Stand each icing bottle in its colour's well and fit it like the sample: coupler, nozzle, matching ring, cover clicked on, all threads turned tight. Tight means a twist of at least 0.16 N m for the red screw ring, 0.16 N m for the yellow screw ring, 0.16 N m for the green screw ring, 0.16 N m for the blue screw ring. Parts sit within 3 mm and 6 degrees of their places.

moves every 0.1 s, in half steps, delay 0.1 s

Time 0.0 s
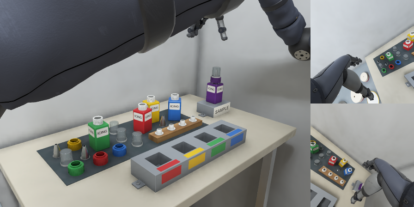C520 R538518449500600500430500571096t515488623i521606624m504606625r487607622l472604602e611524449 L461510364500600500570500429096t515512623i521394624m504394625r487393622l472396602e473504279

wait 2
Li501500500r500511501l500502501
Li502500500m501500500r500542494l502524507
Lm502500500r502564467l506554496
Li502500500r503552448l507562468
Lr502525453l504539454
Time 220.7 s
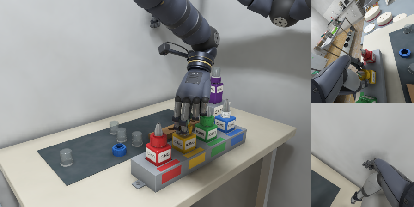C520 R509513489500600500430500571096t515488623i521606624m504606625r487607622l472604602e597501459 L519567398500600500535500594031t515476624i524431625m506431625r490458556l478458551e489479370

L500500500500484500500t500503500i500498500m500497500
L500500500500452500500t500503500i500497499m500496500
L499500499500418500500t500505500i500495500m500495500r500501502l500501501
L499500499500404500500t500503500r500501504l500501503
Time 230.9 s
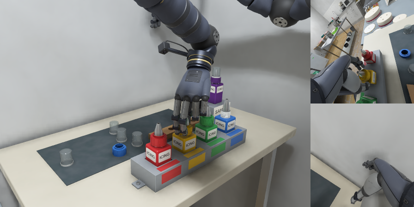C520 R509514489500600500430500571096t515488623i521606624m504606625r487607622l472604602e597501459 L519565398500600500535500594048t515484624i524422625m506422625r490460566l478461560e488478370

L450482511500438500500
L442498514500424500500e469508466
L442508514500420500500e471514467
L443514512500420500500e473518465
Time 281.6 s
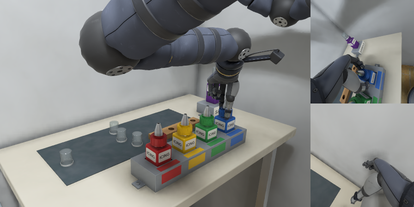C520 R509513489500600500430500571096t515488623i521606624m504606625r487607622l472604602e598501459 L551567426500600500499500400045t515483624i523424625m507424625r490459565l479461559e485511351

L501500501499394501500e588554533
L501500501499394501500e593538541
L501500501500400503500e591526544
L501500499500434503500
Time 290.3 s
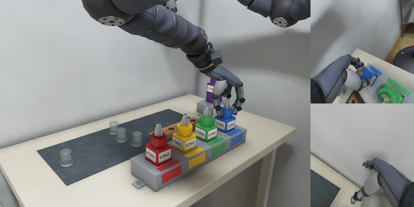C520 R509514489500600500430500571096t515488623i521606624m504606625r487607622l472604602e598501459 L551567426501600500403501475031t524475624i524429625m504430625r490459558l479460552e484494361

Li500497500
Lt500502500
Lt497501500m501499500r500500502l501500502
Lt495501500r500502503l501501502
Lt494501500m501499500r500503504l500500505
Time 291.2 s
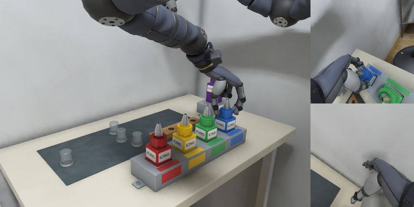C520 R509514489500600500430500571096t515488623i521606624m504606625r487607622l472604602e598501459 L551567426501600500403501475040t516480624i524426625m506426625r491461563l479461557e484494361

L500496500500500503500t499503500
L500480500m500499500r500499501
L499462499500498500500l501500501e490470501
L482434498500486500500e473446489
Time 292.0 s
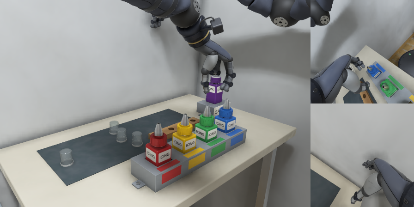C520 R509514489500600500430500571096t515488623i521606624m504606625r487607622l472604602e598501459 L539549425499600500414499449046t515483624i524423625m506423625r490460565l479461560e475479355

Re500498500 L386522489500422497500e464468438
L390540491499422499500e474498443
L394550492500422500500e478530444
L398560491500422500500
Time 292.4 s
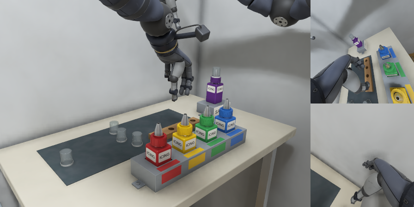C520 R509513489500600500430500571096t515488623i521606624m504606625r487607622l472604602e598501459 L515555423500600500457500410046t515484624i524423625m506423625r490460566l479461560e467473341

L401566491500424500500
L408570493500430503500
L424572495500440503500
L448562497500458500500
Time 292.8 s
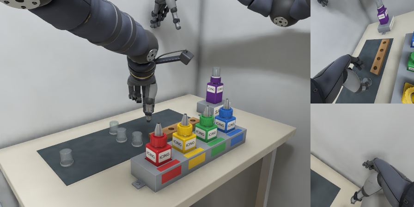C520 R509514489500600500430500571096t515488623i521606624m504606625r487607622l472604602e598501459 L494569421500600500509500400046t515484624i524423625m506423625r490460566l479461560e465487330

L469546499500476500500e509532497
L486528500
L496516498499496501500
hold
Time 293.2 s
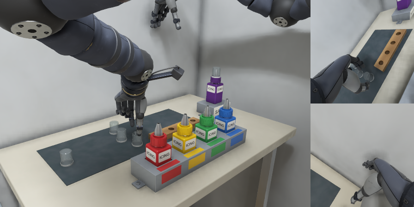C520 R509514489500600500430500571096t515488623i521606624m504606625r487607622l472604602e598501459 L488578421500600500524500403046t515484624i524423625m506423625r490460566l479461560e467495329

L500502500
hold
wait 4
L501498501
hold
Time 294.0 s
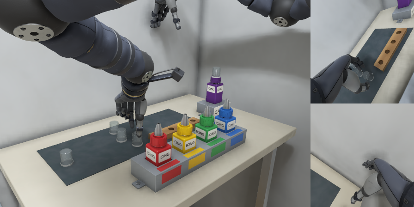C520 R509514489500600500430500571096t515488623i521606624m504606625r487607622l472604602e598501459 L488578421500600499525499403046t515484624i524423625m506423625r490460566l479461560e467496329

hold
hold
L500514500t500495500i499505500m500505500
L500528500
L501530499i500505500m500505500
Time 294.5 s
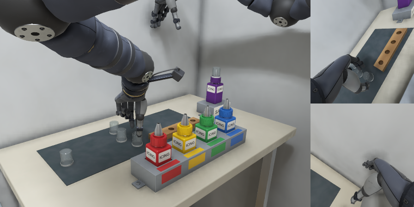C520 R509514489500600500430500571096t515488623i521606624m504606625r487607622l472604602e598501459 L488579421500600499525500403044t515483624i524423625m506424625r490460566l479461560e467497329

L501524499t500496500i500505500m500505500
L500512500i500505500m500505500
L500504500t499497500i500505500m500505500
Lt499497500i500505500m500505500
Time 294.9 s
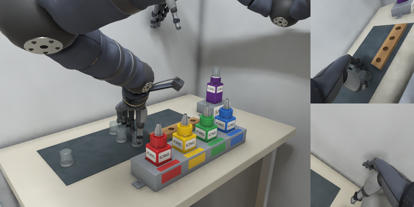C520 R509514489500600500430500571096t515488623i521606624m504606625r487607622l472604602e598501459 L488584421500600499525499403032t516477624i524431625m506431625r490460566l479461560e469500330

Lt500496500i500505500m500505500
Lt500496500i500505500m500505500
Lt500499500i500501500m500501500
Lt501493499i500502499m500502499r500499499l500500499
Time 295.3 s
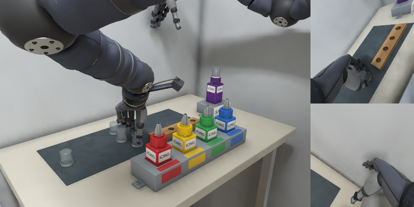C520 R509514489500600500430500571096t515488623i521606624m504606625r487607622l472604602e598501459 L488584421500600499525500403025t515476625i524436626m506436626r490460566l479461560e469500330

Lt501487497i499504498m500504497r500500497l500500497
Lt501485496i499507498m500506497
L500496500r500500497
L501480499t501486497i499508498m499508498r500500497l501499497
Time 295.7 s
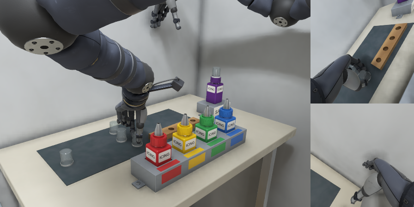C520 R509514489500600500430500571096t515488623i521606624m504606625r487607622l472604602e598501459 L488584421500600499525499403023t515474624i524435625m507436625r490460563l479461557e469500330

L503460497501498501500i499509498r500500497
L513428491501490501500r500500497e485468487
L525404482500480500500i499508498r500500497l500500498e483460488
L542398472499472499500e486468488
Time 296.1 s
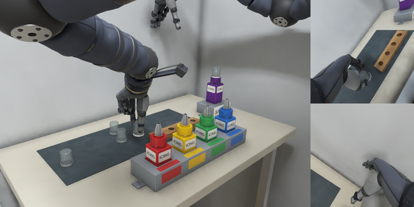C520 R509514489500600500430500571096t515488623i521606624m504606625r487607622l472604602e598501459 L490573419499600500530500405023t515474624i524436626m506437625r490460560l479460555e467496328

L558406459499466499500t501485496m500506497r500499497l500500498e493480496
L571420450500464500500e500490508
L580434445500464500500e505498523
L582452442500466500500r500499499l500499499e513508537
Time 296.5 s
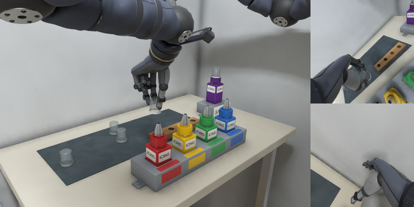C520 R509513489500600500430500571096t515488623i521606624m504606625r487607622l472604602e598501459 L503554410500600501553501415023t515474624i524436626m506437625r490459557l479460552e465491326

L577470444497468500500
L561488457497478500500
L543504470499488501500r499499499l500499499
L523510484500494500500
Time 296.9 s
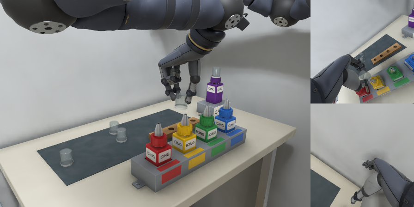C520 R509514489500600500430500571096t515488623i521606624m504606625r487607622l472604602e598501459 L517548400500600500568501427023t515474624i524436626m506436625r490459557l478459552e468494334

L510508493
L501504499
L500502500497500500500
hold
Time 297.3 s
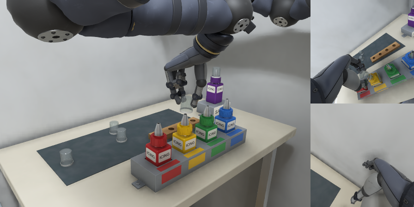C520 R509513489500600500430500571096t515488623i521606624m504606625r487607622l472604602e598501459 L519550398500600500570500428023t515474624i524436626m506436625r490458556l478458551e469497335

L500500500500500500500
hold
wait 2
L499502501
L497504503
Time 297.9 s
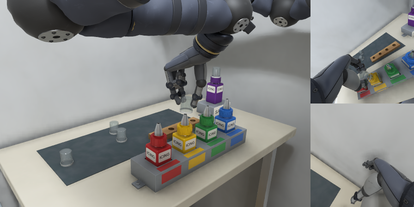C520 R509514489500600500430500571096t515488623i521606624m504606625r487607622l472604602e598501459 L519550398500600500570500428023t515474624i524436626m506436625r490458556l478458551e470497336

L499510501
L499518499
L500524500
L500528500
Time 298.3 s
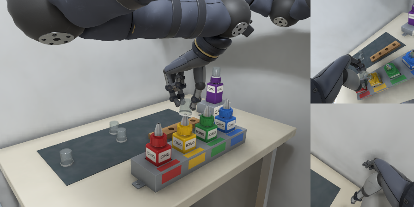C520 R509514489500600500430500571096t515488623i521606624m504606625r487607622l472604602e598501459 L519552398500600500570500428023t515474624i524436626m506436625r490458556l478458551e470498335

L500524500
L501520499e503504500
L501516499
L500510500
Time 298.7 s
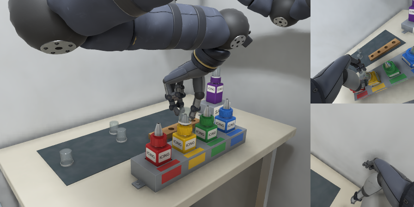C520 R509513489500600500430500571096t515488623i521606624m504606625r487607622l472604602e598501459 L519557398500600499570500428023t515474624i524436626m506436625r490458556l478458551e470500334

L500506500
Lt500485496m501506498r500499500
L500502500
hold
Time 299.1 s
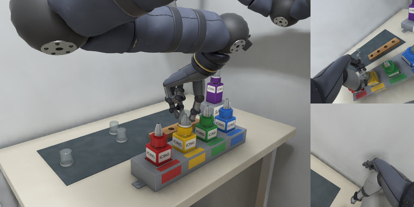C520 R509513489500600500430500571096t515488623i521606624m504606625r487607622l472604602e598501459 L519559398500600500570500428023t515474624i524436625m506436625r490458556l478458551e471501334

Lt501489497i498506498m500505498
Lt501496499i499502499m499502499
L500500500t500501500i500499500m499499500
Lt500502500i501498500m500498500
Lt500503500i501497500m500497500
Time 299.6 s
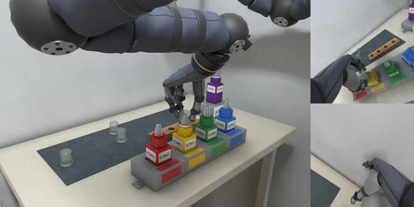C520 R509514489500600500430500571096t515488623i521606624m504606625r487607622l472604602e598501459 L519559398500600500570500428026t514476624i524435625m506435625r490457556l478458551e471501334

Lt500504500i500496500m500496500
L501496499t501507500i500491500m500491500r500502503l500502504
L501480499t501504500i499492500r500502506l500501503
L497460503t501502500r500501504l501502506
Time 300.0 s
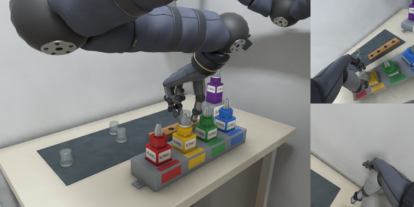C520 R509514489500600500430500571096t515488623i521606624m504606625r487607622l472604602e598501459 L519558398500600500570500428038t514481624i524428625m506428625r490458557l478459553e471501334

L475440518500492500500r500500503l501500503
L452436531500484500500r500500502l500500503e487458507
L428470549500478500500l500500502e490468504
L409512561500472500500r500500502e498490504
